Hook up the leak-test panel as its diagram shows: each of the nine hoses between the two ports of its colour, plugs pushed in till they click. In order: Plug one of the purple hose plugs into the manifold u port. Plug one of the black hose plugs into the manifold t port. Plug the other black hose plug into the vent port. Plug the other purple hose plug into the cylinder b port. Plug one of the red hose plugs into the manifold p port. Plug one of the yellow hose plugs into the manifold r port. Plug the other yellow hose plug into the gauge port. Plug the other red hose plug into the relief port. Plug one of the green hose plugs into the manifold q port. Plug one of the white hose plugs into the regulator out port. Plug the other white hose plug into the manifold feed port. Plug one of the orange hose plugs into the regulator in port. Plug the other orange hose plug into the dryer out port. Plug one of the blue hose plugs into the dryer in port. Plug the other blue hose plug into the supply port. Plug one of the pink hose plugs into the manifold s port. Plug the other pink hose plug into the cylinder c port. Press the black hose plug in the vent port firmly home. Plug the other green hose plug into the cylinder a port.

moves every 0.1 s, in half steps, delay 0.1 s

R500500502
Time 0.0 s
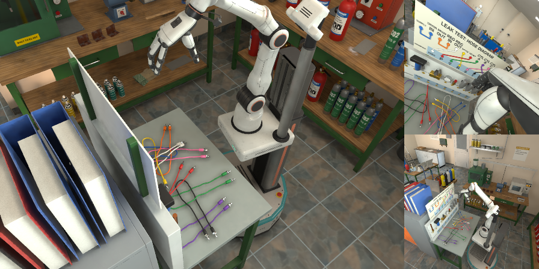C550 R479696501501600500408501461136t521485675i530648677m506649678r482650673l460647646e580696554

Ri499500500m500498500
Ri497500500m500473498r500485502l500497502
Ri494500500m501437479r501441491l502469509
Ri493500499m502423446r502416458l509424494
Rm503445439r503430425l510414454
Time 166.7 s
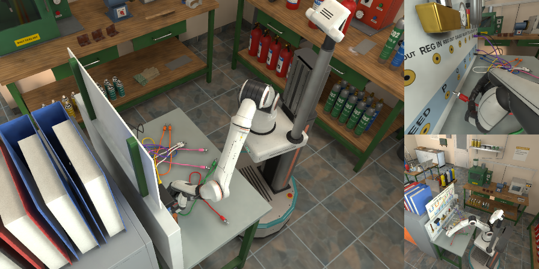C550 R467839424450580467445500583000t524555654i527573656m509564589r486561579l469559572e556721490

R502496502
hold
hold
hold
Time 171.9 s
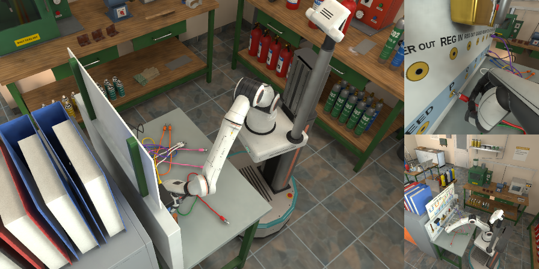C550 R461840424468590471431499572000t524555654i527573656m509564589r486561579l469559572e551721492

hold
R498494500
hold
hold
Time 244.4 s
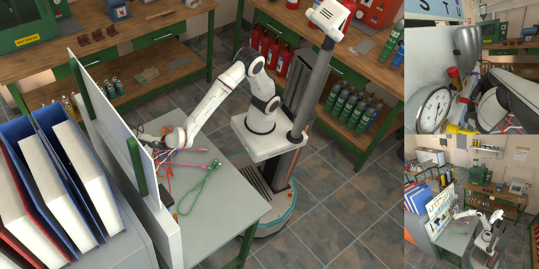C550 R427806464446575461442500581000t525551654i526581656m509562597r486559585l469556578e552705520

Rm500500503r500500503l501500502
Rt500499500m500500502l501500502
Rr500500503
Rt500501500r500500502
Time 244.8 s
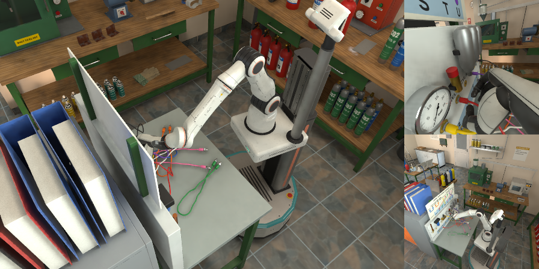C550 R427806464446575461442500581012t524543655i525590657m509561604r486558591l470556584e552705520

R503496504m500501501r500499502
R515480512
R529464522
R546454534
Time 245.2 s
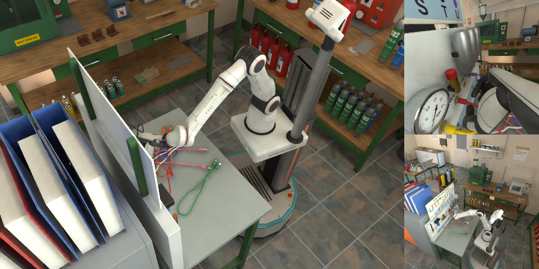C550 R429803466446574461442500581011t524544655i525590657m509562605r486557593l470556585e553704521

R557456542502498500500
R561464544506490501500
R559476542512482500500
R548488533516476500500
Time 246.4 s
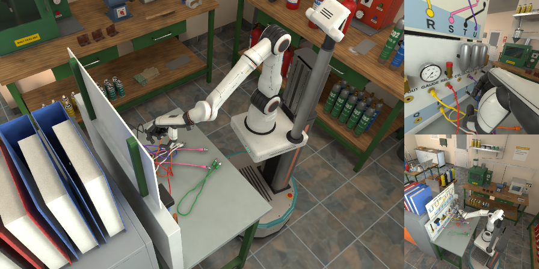C550 R454796479463586465411478540011t524544655i525590657m509562606r486557594l470556585e580695543

R518508502520470503500
R518506502520472503500
R516506500520472503500
R518508500518472500500
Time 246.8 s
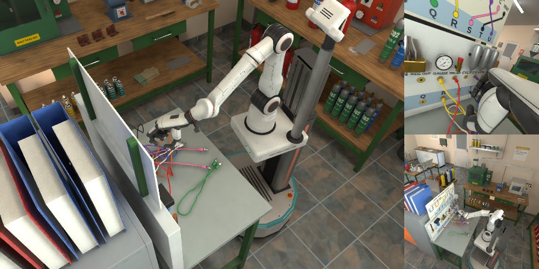C550 R458798480468590471405471515011t524544655i525590657m509562606r486557594l470556585e583695545

R520510501516472498500
R526514501509474495500
R530518502497478490500
R528516502490486487500
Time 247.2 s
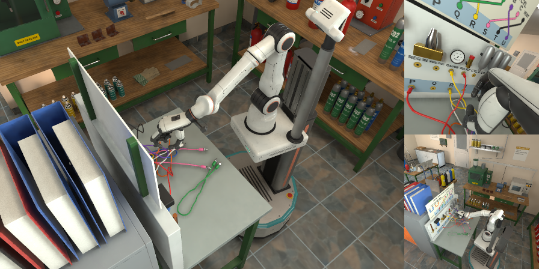C550 R463801480476594474404473493011t524544655i525590657m509562606r486557594l470556585e585695546

R518508502488496486500
R512506502485500488500
R514508502486502486500
R516510502488502486500
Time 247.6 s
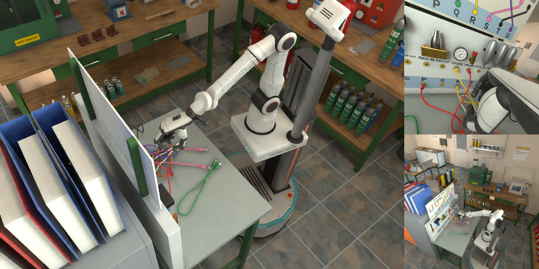C550 R468803479486592465402482491011t524544655i525590657m509562606r486557594l470556585e586695547

R516510502488500486500
R518512502488498486500
R524516501488492484500
R530520500488484482500
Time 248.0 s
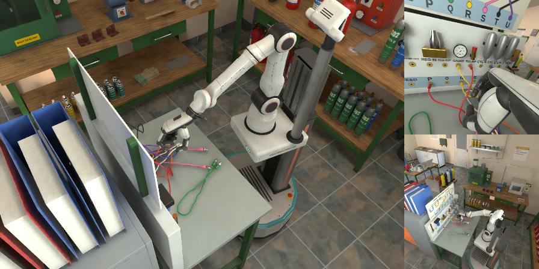C550 R472806479496590456401491492011t524544655i525590657m509562606r486557594l470556585e586695547

R528518502497474490500
R524514501504468497500
R522512499508466501500
R520512499508464501500
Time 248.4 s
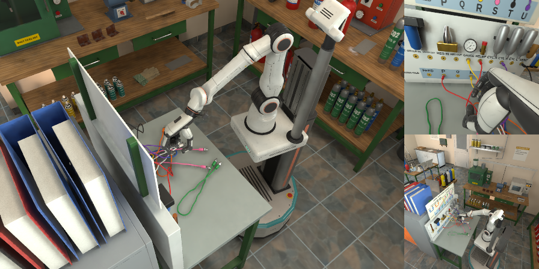C550 R479809478510589456404497472011t524544655i525590657m509562606r486557594l470556585e583695546

R520510499508464501500
R520510501508466501500
R518510500508466501500
R518510498506464501500
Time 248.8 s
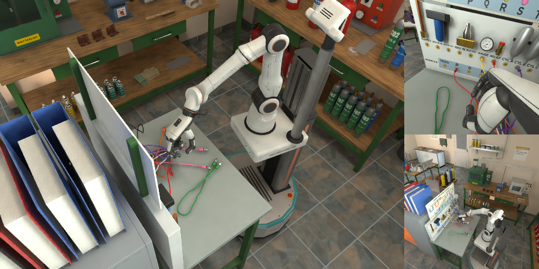C550 R484812479519592466415498447011t524544655i525590657m509562606r486557594l470556585e579695545

R518510498504464501500
R518510498506464499500
R518510498506466499500
R518512498504466499500
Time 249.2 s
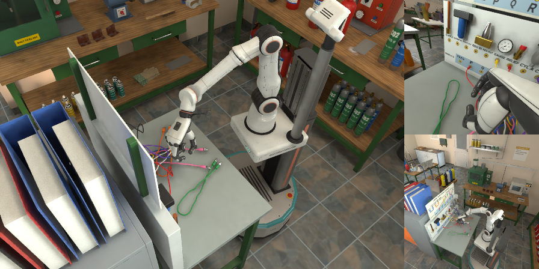C550 R489815479527594477432501426011t524544655i525590657m509562606r486557594l470556585e572696543

R520510501502464498500
R518510498502464498500
R518510498502464498500
R518510498503466496500
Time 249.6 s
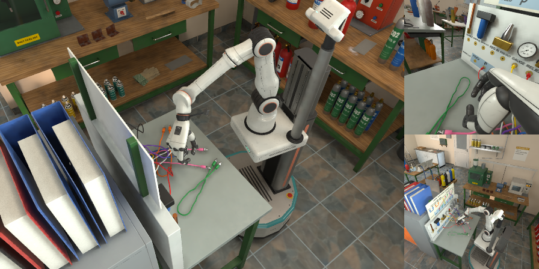C550 R493817479532594488455503411011t524544655i525590657m509562606r486557594l470556585e565697541

R518510498503466496500
R518510498503464496500
R520510499501464496500
R518510498501466494500
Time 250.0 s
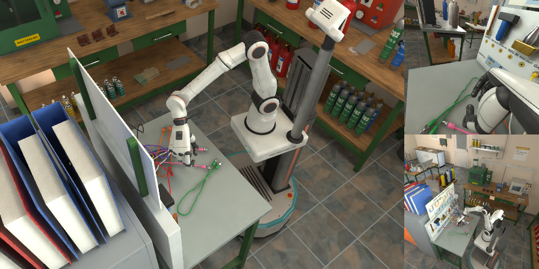C550 R497820479535594499481506402011t524544655i525590657m509562606r486557594l470556585e558699538

R519510496501466494500
R519510496501464494500
R520510499501466494500
R520510499501466494500
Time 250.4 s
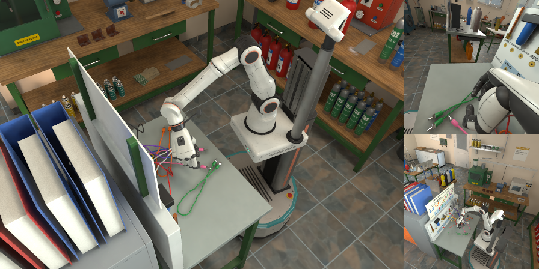C550 R501822479537592509508507401011t524544655i525590657m509562606r486557594l470556585e550702535

R520510499501464492500
R520510499501466490500
R521512497501466490500
R522512499501466490500
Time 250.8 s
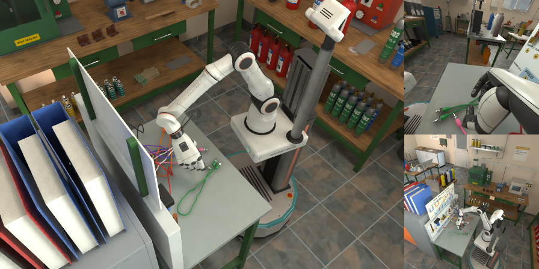C550 R506825479539590520535506406011t524544655i525590657m509562606r486557594l470556585e544706530

R527514497502468488500
R528518500502468486500
R532530500504470484500
R536544503504476482500
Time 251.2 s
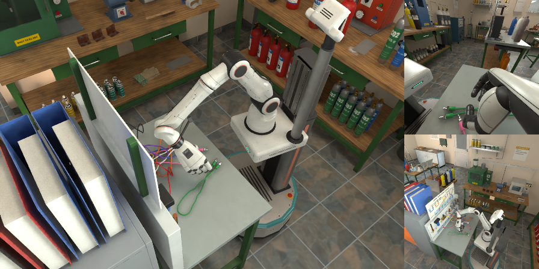C550 R512828479540587531558503418011t524544655i525590657m509562606r486557594l470556585e538712523

R531554506504488488500
R523560511
R515554512500500500500
R509542509
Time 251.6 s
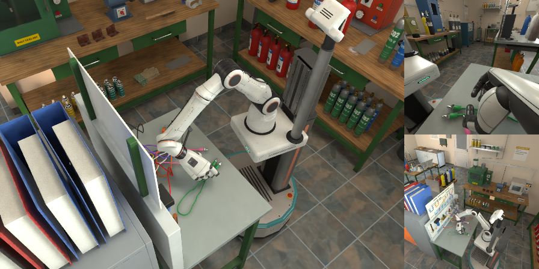C550 R518841481543583537565500424011t524544655i525590657m509562606r486557594l470556585e532718517

R505520505
hold
R502498502
hold
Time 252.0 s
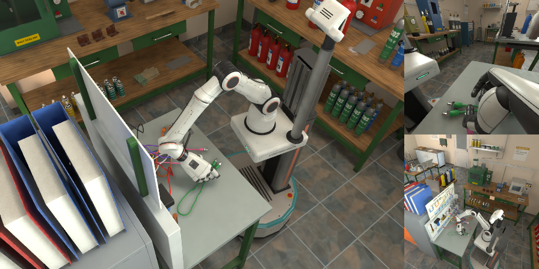C550 R519845481543583536565500424011t524544655i525590657m509562606r486557594l470556585e530720516

hold
R502500502i500499499
R511506509t500501500i500498499
R520516519t501505498i501494498m500500498r500500499l500500499
R522520519t500502500i500498500m499500500r500500501l500499500
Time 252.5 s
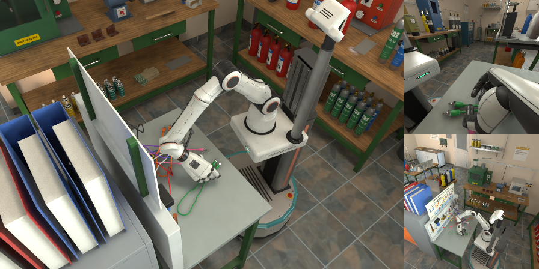C550 R520846483542583536565500424010t525544655i525589656m509562605r486557594l470556585e530720516

R516520514500498500500t500502499i500498499m499500500r500500501l500500499
R509518509t500509497i501491497m500500497r500501497l500500497
R505518505t500502501i500498501m500500501r500501500l501500500
R504516503t501505499i501494499m500500499r500500498l501500499
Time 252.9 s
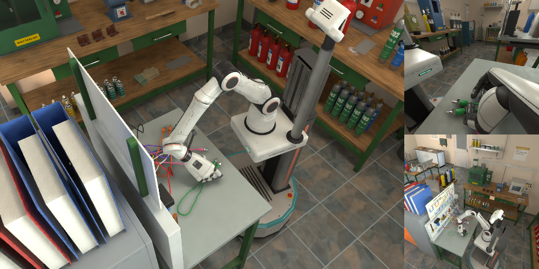C550 R523851485542583537565500424000t525551652i526583654m509562603r486558592l470556583e529721516

R504514503t499496502i499503502m500500503r500499502l500500502
R502508502t499496502l500500501
Rt498495503l500500502
Rt498495503
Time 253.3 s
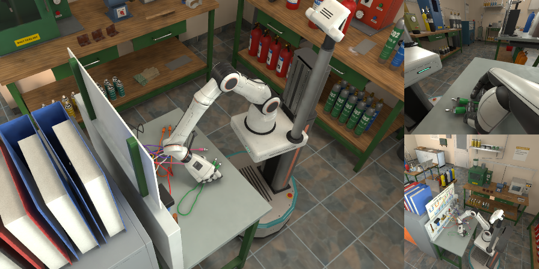C550 R523853485542583536565500424001t526551653i525585656m509561605r486557593l470555584e528722516

Rt498494503
R501506504500500498500t497494503r500501501
Rt498502502i500496500
Rt499503502i501495500
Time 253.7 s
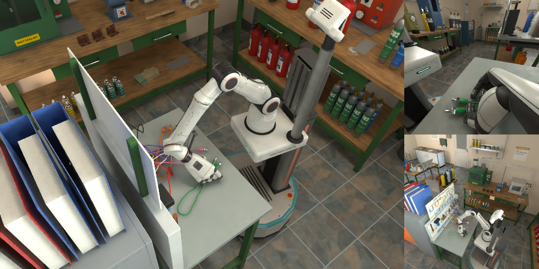C550 R523853485542583536565500424001t526550653i525585657m509561606r486557594l470555585e528722516

Ri501495500
R504506503t498502501i500495500
Rt498502501i500495500
Rt498497501i500495500
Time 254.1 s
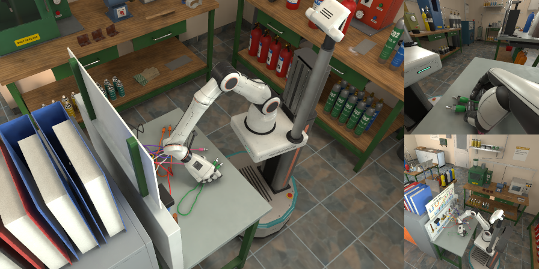C550 R523853485542583536565500424000t526554654i526579657m509561605r486557594l470555585e528722516

Ri501494499
Ri501494499
Ri501494499
Ri501495499
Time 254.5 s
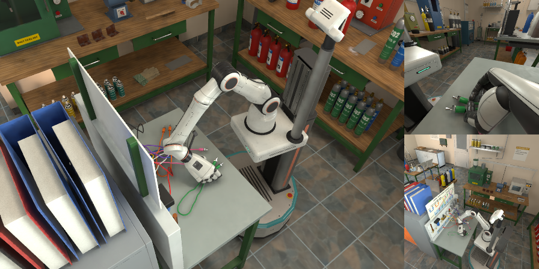C550 R523853485542583536565500424000t526553654i527575657m509561605r486557594l470555585e528722516

Rt499505499i501496497m500501499r500500499l500500499
Rt500511496i502491494m500500496r500500496l500500496
Rt501516493i503486491m500500495l501500496
Rm500500495r500500496l501501496
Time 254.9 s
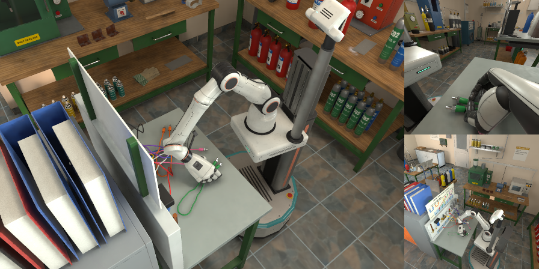C550 R523853485542583536565500424000t526554654i527574657m509562603r486557591l470556582e528722516

Ri503486491m500500495r500500496l501501496
Rm500500496r500500496
Rm500500496r499501496l500501497
Rm500500496r499501496l500501497
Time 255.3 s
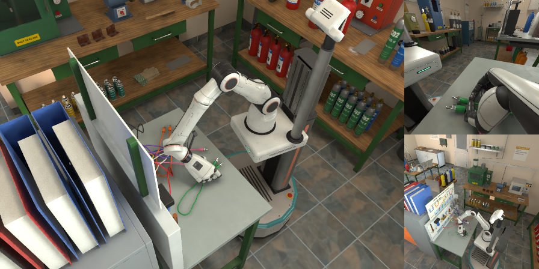C550 R523853485542583536565500424000t526554654i527573657m509562597r486557587l470557578e528722516

Rm500500496r500501496l500501497
Rm500500496r500501496l500501497
Rm500501496r500501497l500501497
Rr499501497
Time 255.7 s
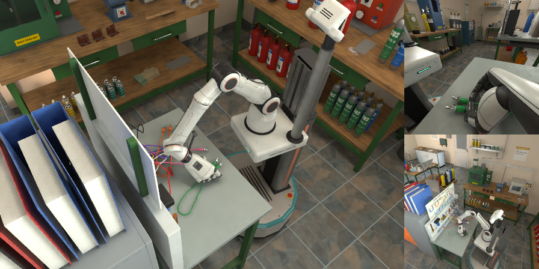C550 R523853485542583536565500424000t526554654i527573657m509562592r486558582l469558574e528722516

Rm500502498r499502498l500501498
R502496502
R502482502r500502499
R504470503
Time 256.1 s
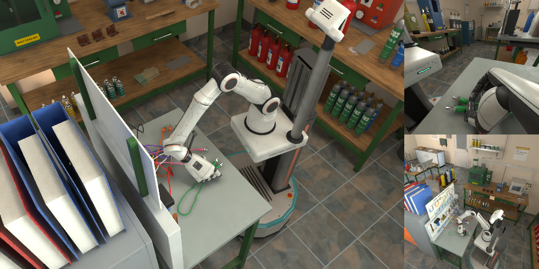C550 R523852485542583537565500424000t525554654i527573657m509564589r485560580l469560572e528722516

R502466502t500511495i502489493
R502472502t500507497i502493496m500500499r500501499
R500484502
hold
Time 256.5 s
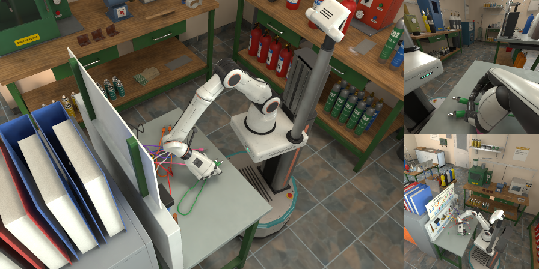C550 R523846485542583536565500424000t525554654i527574657m509564589r486561579l469560572e531719517

hold
Rm500500501r499500500
hold
hold
R502474502
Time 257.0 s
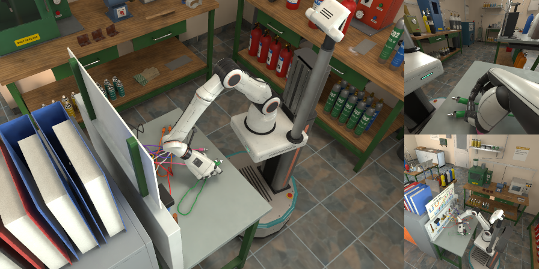C550 R523846485543583536565500424000t526554654i528574657m509564589r485561579l468560572e531719517

R502450502499502504500
R499438496496512512500t500509496i501491494
R495442489498522516500t499508497i500492495
R492452485500528516500t500509496i501490494
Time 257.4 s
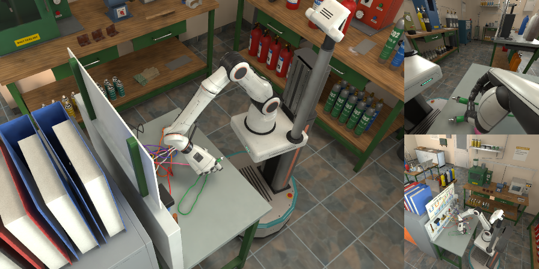C550 R522836484540586533560503420000t526554654i527574657m509564589r485561579l468560572e537712521

R492468481500530514500t500511495i502489493
R490476481500532512500t501512494i503488492
R492482483501532510500t501514493i503486491
R492484485499534508500t500515492i501485490
